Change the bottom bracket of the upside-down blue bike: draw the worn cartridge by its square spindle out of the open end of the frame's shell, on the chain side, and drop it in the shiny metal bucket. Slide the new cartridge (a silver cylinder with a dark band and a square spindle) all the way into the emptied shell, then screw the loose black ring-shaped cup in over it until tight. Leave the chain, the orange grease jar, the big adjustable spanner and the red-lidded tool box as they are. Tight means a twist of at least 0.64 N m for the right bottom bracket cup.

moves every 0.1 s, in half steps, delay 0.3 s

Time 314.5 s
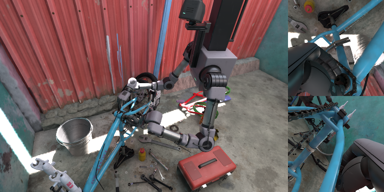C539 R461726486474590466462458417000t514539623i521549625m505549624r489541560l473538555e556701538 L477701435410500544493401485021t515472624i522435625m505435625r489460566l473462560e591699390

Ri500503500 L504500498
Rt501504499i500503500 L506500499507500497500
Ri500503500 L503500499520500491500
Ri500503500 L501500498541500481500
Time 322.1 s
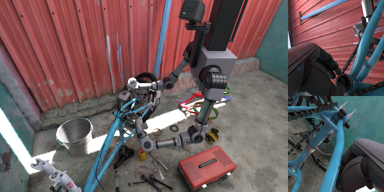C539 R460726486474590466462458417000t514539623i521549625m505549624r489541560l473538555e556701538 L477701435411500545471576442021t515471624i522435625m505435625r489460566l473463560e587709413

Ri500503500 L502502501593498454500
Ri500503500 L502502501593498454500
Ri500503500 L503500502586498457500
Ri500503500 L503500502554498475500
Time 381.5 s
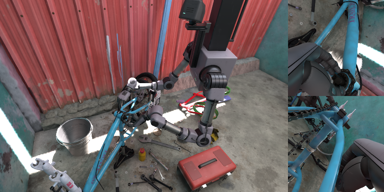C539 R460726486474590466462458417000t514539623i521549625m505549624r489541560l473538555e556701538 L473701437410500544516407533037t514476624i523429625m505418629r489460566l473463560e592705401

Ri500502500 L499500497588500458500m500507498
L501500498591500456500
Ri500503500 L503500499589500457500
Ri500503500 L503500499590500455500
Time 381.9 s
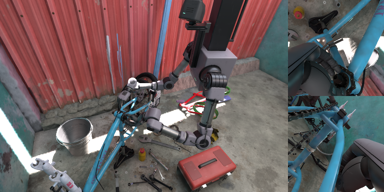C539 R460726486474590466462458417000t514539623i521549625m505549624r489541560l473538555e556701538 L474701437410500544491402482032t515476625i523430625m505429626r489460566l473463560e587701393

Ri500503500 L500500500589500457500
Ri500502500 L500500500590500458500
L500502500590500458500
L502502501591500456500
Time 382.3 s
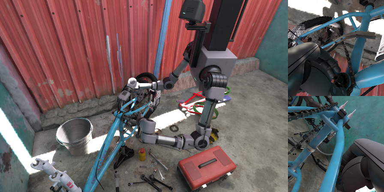C539 R460726486474590466462458417000t514539623i521549625m505549624r489541560l473538555e556701538 L474701436410501544463443427031t515476625i523430625m505430625r489460566l473463560e584701394

L502502501590500458500
L502502501585498459500
L502502501555498473500
hold
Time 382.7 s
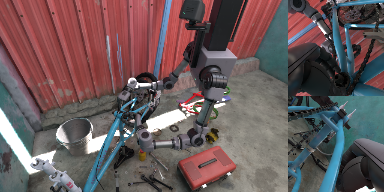C539 R460726486474590466462458417000t514539623i521549625m505549624r489541560l473538555e556701538 L474701436411500545456516412031t515476625i523430625m505430625r489460566l473463560e582704403

hold
hold
Ri500503500 L504502500498496499500
Ri500503500 L506504501499490497500
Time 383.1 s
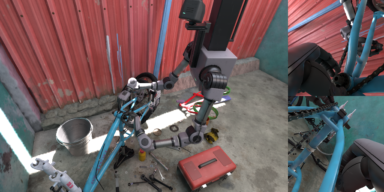C539 R461726486474590466462458417000t514539623i521549625m505549624r489541560l473538555e556701538 L474701436410500544460542419031t515476625i523430625m505430625r489460566l473463560e583706407

Ri500503500
Ri500503500
Ri500502500
Ri500502500
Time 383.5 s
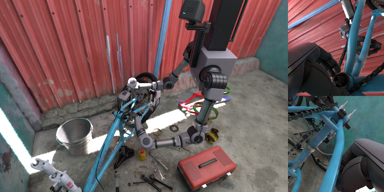C539 R461726486474590466462458417000t514539623i521549625m505549624r489541560l473538555e556701538 L475702436408502540464542417031t515476625i523430625m505430625r489460566l473463560e586707407

hold
Ri500503500
Ri500503500
Ri500503500
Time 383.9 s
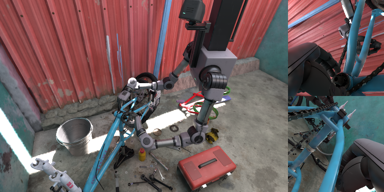C539 R461726486474590466462458417000t514539623i521549625m505549624r489541560l473538555e556701538 L474702436408501540464542417031t515476625i523430625m505430625r489460566l473463560e586707407

Ri500503500
Ri500503500 L502502501
Ri500503500
Ri500503500
Ri500502500 L500500500
Ri500502500
hold
L496500502499500497500
Ri500503500 L493500503
Ri500503500 L493500503
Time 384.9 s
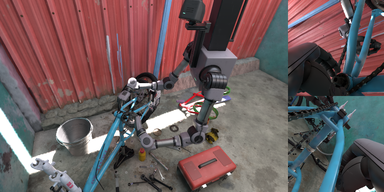C539 R461726486474590466462458417000t514539623i521549625m505549624r489541560l473538555e556701538 L474702437408501540464542417031t515476625i523430625m505430625r489460566l473463560e585707408

Ri500503500 L496500502
Ri500503500
Ri500503500
Ri500503500 Lm500500501
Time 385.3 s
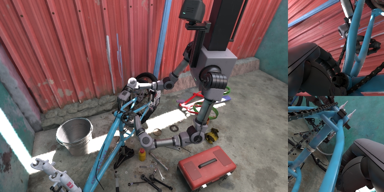C539 R461726486474590466462458417000t514539623i521549625m505549624r489541560l473538555e556701538 L473702437409503540464542417031t515476625i523430625m505430625r489460566l473463560e584707408

Ri500502500
Lt500496500i500504500m500502501
L496500500t500494500i500505500m500504501
Ri500503500 Lt500493500i499505500m500500501
Ri500503500 Lt500494500i500500499m500499500
Ri500502500 Lt500494500i500499500
Ri500502500 Lt500494500
Lt500493499
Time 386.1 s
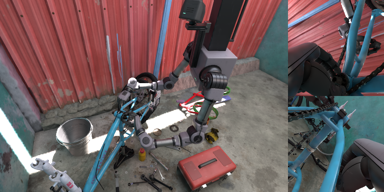C539 R461726486474590466462458417000t514539623i521549625m505549624r489541560l473538555e556701538 L473702437409502541464542417024t515471625i522432626m505431626r489460566l473463560e584707408

Ri500503500 Lt501496499i500502500m500501500
Ri500503500 Lt501490497i500506499m500505499r500500499l500500499
Ri500503500 Lr500500498l500500498
Ri500503500
Ri500503500 Lt501489497
Ri500503500
Ri500503500 Lt501487497i500506499m500505499r500499499l500499499
Ri500503500 Lt502486496r500499498
Ri500503500
Ri500503500 Lt502484495i499507498m500506498l500500499
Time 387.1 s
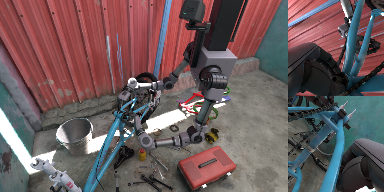C539 R461726486474590466462458417000t514539623i521549625m505549624r489541560l473538555e556701538 L473702437409503540464542417022t514469625i522433626m505430625r489459563l473462557e584707408

Ri500503500 Lt502483494m500507498r500500499
Ri500503500 L495498504t502482494l500500499
Ri500503500 Lt502480493i499507498m500508497r500500499l500500499
Ri500503500
Ri500503500 Lt503478492i499508498m500509497r500500499l500500499
Ri500503500
Ri500503500 Lt503476492i499509498m500510497
Ri500503500 Lt503475491
Ri500503500 Lt503474490i499510497m500511496r500499499l500499499
Ri500503500 Lt503472490
Ri500503500 Lt504471489i499511497m500512496
Ri500503500
Ri500503500 Lt504469487i499512496m500513495r500500499l500500499
Ri500503500
Ri500503500 Lt504467486i499513496m500514495
Ri500503500
Ri500503500 Lt505465484i499514495m500515494r500500499
Ri500503500
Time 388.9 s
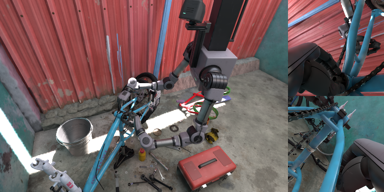C539 R461726486474590466462458417000t514539623i521549625m505549624r489541560l473538555e556701538 L473702437409503540464542417021t514469625i522434625m505431625r488458559l473461553e584707408

R503500499i500503500 L492498505500498500500t505463483i499515495m500516494l500500499
R506500499i500503500 L490498505
R507500497i500503500 L486498508500498500500t505462481i499516494m500517493
R508500495i500502500 L483498508498496499500t506461481i499517495r500499499
R511502493 L479498511t506460480i499517494m500518493l500499499
R514502492 L476498511498496499500t506459479i499518494
R515502491i500503500 L473498514t506458478m500519493
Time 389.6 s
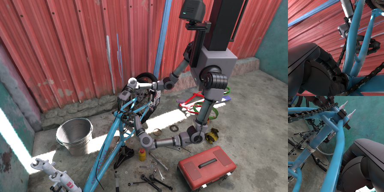C539 R461726486474590466462458418000t514539623i521549625m505549624r489541560l473538555e556701538 L473702437408503540465542416021t514469625i522434625m505431625r488458558l473461552e585707408

R518502490i500503500 L470498514t507457477i499518494m500519492r500500499
Ri500503500 L468500513500494500500t507455476i498518494
R518502490i500503500
Ri500503500 L466500512497496501500
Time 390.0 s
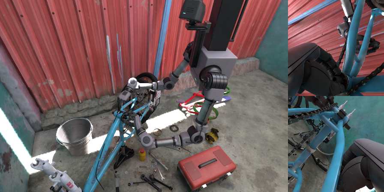C539 R461726485475591466461458418000t514539623i521549625m505549624r489541560l473538555e556701538 L473702437408504539466543416021t513470625i522435624m505432624r488457557l472460551e585707408

Ri500502500
hold
L466498512493496503500
L466500512484496507500
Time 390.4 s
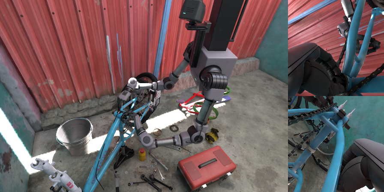C539 R461726485475591466461458418000t514539623i521549625m505549624r489541560l473538555e556701538 L473702437408504539467543416021t513470625i522435624m505432624r488457556l472460551e585707409

L466500512479496511500
R518502490 L466500512478496509500
Ri500503500 L465500514481496507500
Ri500503500 L465500514490496505500
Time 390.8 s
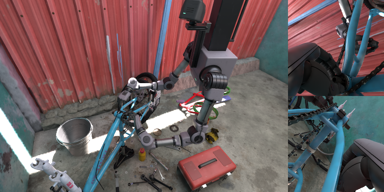C539 R461726485476591466460458418000t514539623i521549625m505549624r489541560l473538555e556701538 L473702437408504539465536414021t514470625i522435624m505432624r488457556l472460551e585706407

Ri500503500
Ri500503500
Ri500503500
Ri500503500 L466502512493496503500
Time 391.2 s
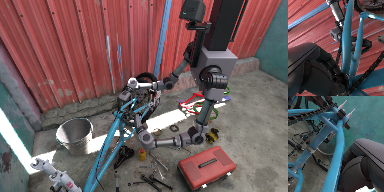C539 R461726485476591466460458418000t514539623i521549625m505549624r489541560l473538555e556701538 L473702437408504538464527411021t515470625i522435624m505433624r488457556l472460551e585706406

Ri500503500 L465502514490496505500
Ri500503500 L465502514486496508500
Ri500503500 L465502514483496508500
Ri500503500 L465502514487496506500
Ri500503500
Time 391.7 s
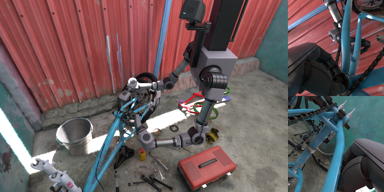C539 R461726485476591466460458418000t514539623i521549625m505549624r489541560l473538555e556701538 L473702437408503538463522410021t515470625i522435623m505433624r488457556l472460551e585706405

Ri500503500
Ri500503500
Ri500503500
Ri500503500 L466504512492496505500
Ri500503500 L466504512489496507500
Ri500503500 L466504512486496508500
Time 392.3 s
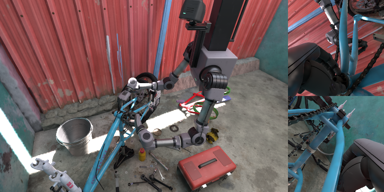C539 R461726485476591466460458418000t514539623i521549625m505549624r489541560l473538555e556701538 L473702437408504538463518409021t516470626i522436623m505433624r488457556l472460551e585705405

Ri500503500 L465504514483496508500
Ri500503500 L466504512486496508500
Ri500503500
Ri500502500
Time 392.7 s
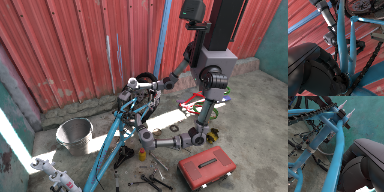C539 R461726485476591466460458418000t514539623i521549625m505549624r489541560l473538555e556701538 L473701437408503538462509408021t517470626i522435623m505433624r488457556l472460551e585705403

Ri500502500
hold
L465504514492496505500
L465504514489496507500
Ri500503500 L465504514485496509500
Ri500503500 L465504514482496510500
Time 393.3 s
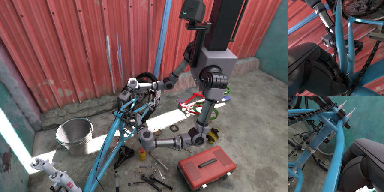C539 R461726485476591466460458418000t514539623i521549625m505549624r489541560l473538555e556701538 L473701437408503538462507408021t517470626i522435623m505433624r488457556l472460551e585705403

Ri500503500 L465504514486496508500
Ri500503500
Ri500503500 L465506511492498505500
Ri500503500
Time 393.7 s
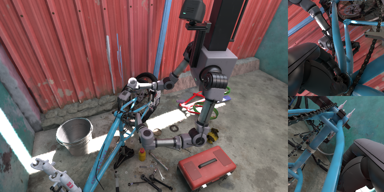C539 R461726485476591466460458418000t514539623i521549625m505549624r489541560l473538555e556701538 L473701438407503538462498407021t519470626i522436623m505434624r488457556l472460551e585704402

Ri500503500 L465506514495496504500
R515502491i500503500 L472506511498496503500t502458479i499516496m500515494
R510502495i500503500 L482504505502496501500t499476490i499507499m500507498r500501504l500501503
R504502498i500503500 L493504500507496497500t497499498i500497502m500498501r500501505l500501504
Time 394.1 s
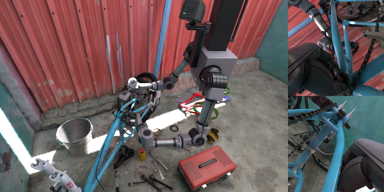C539 R461726485476591466460458418000t514539623i521549625m505549624r489541560l473538555e556701538 L473701438408503538462497408021t519470626i522435623m505434624r488457556l472460551e585704402

R500500500i500503500 L505504496509496496500t497508499i501493502m500495501r500503507l501503506
R499500502i500503500 L508502495508498498500t498509499i501492502m500495501r500502507l500502506
Ri500502500 L507500497i501492501m500496501
R500502500i500502500 Lt500503500i500498500
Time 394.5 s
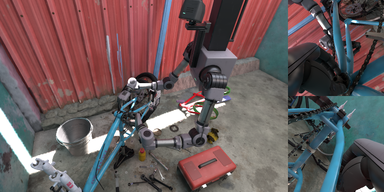C539 R461726486475591466462458418000t514539623i521549625m505549624r489541560l473538555e556701538 L474702437407503537463504407023t516470624i522434625m505432625r489459561l473462555e586705402

Ri500502500 Li500501500
Ri500502500
Lm500501499
hold
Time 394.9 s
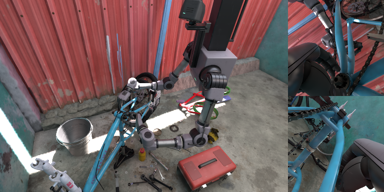C539 R461726486474590466462458417000t514539623i521549625m505549624r489541560l473538555e556701538 L474702437407502537463505407035t515478624i523428626m505428626r489460566l473463560e587705402

L503502499
hold
Ri500503500
Ri500503500
Ri500503500
Ri500502500 Lt500499500i500502499m500501500
Lt500497499i500503499
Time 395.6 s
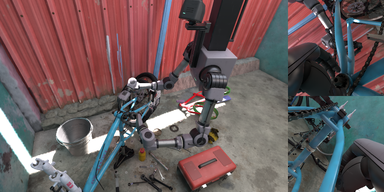C539 R461726486474590466462458417000t514539623i521549625m505549624r489541560l473538555e556701538 L475702436407502537463505407033t515478624i523430625m505429625r489460566l473463560e587705402

L503500499501500498500t501490498i500506499m500504499r500499498l500499498
L501500498513498494500t500499500i500499500m500499500r500499500l500499500
L501500498529498488500t500494500i500502500m500503500r500500499l500500499
Ri500503500 L502500501546500484500t499504501i500497500m500499501r500500501l500500501
Ri500503500 L502500501549498481500
Ri500503500 L500502500535498486500r500500501
Ri500503500
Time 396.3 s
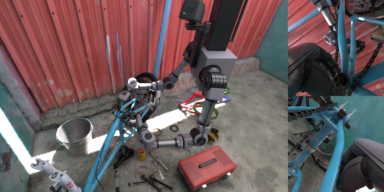C539 R461726486474590466462458417000t514539623i521549625m505549624r489541560l473538555e556701538 L475702436407503537465521409025t515472624i522432625m505431625r489460565l473462559e588706405

Ri500502500
Ri500502500
hold
Ri500503500 L502500501
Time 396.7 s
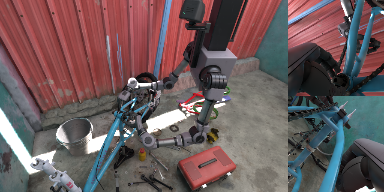C539 R461726486474590466462458417000t514539623i521549625m505549624r489541560l473538555e556701538 L475702436407502537468542415030t515476624i523430625m505431625r489460566l473462559e588707408

Ri500503500 L502498501
R501500498i500503500
Ri500503500 L502500501
Ri500503500
Ri500503500
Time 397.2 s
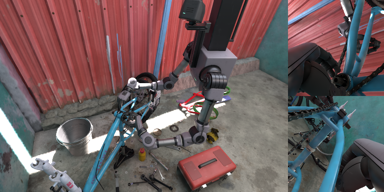C539 R461726486474590466462458417000t514539623i521549625m505549624r489541560l473538555e556701538 L475702436407502536468542415030t515476624i523430625m505431625r489460566l473462560e588707408

Ri500503500
Ri500503500 L498500499500502500500
Ri500503500 L498500496500508500500
Ri500503500 L498500496500508500500
Ri500502500 L498502496
hold
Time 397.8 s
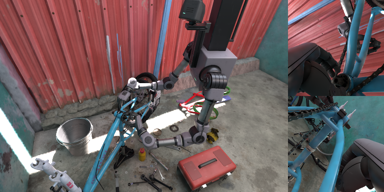C539 R461726486474590466462458417000t514539623i521549625m505549624r489541560l473538555e556701538 L475702437407502538467542416030t515476624i523430625m505431625r489460566l473462560e587707408

hold
hold
hold
hold
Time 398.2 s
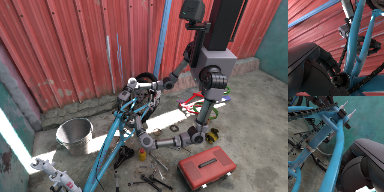C539 R461726486474590466462458417000t514539623i521549625m505549624r489541560l473538555e556701538 L474702436408502540464542417030t515476624i523430625m505431625r489460566l473462560e586707407

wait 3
L497502501
L493502503
L492500505
L492500505
L492500505m500499501
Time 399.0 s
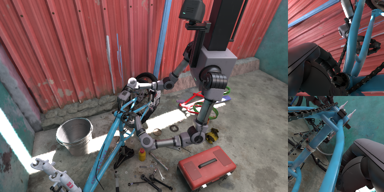C539 R461726486474590466462458417000t514539623i521549625m505549624r489541560l473538555e556701538 L474702436408502540464542417030t515476624i523430625m505431625r489460566l473462560e585707407

Lm500498502
hold
Lm500497502
Lt500499500m500499502
Lt500496500i500503500m500502501
Lm500503501
Lt500496500
Lt500496500i500503500m500502501
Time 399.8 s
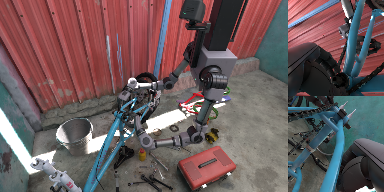C539 R461726486474590466462458417000t514539623i521549625m505549624r489541560l473538555e556701538 L474702437409502541464542417030t515476624i523430625m505432624r489460566l473462560e584707408

Lm500499501
Lt500497500i500503500m500497501
Lt500497500i500503500
Lt500496500i500503500
Lt501494499m500500501
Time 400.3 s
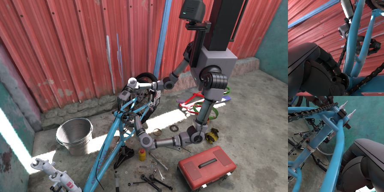C539 R461726486474590466462458417000t514539623i521549625m505549624r489541560l473538555e556701538 L474702437409502541464542417020t515469624i522434625m505434624r489460566l473462560e584707408

Lt503479492i499511497m500508498r500500497l500500498
Lt505465483i499518493m500515494
Lt505462480i498521492m500517493r500500497l500500497
Li498524491m500512495r500500497
Ri500502500 Lt501468483i498524491r500500497l500500498
Ri500502500 Lr500500497l500500498
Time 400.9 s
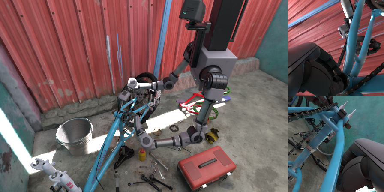C539 R461726486474590466462458417000t514539623i521549625m505549624r489541560l473538555e556701538 L474702437409502541464542417009t517462622i522434625m505441622r489460564l473462558e584707408

Ri500502500 Lr500500497l500500498
Ri500502500
Ri500502500 Lt500468482r500499497l500499498
Ri500502500
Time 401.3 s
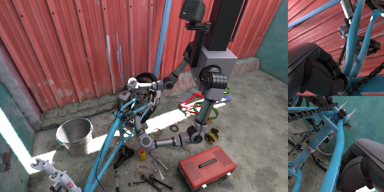C539 R461726486474590466462458417000t514539623i521549625m505549624r489541560l473538555e556701538 L474702437409502541464542417008t518462623i522435625m505441622r489460561l473462556e584707408

Ri500502500
Ri500502500 Lm500512494r500499499l500499498
Ri500502500
Ri500502500
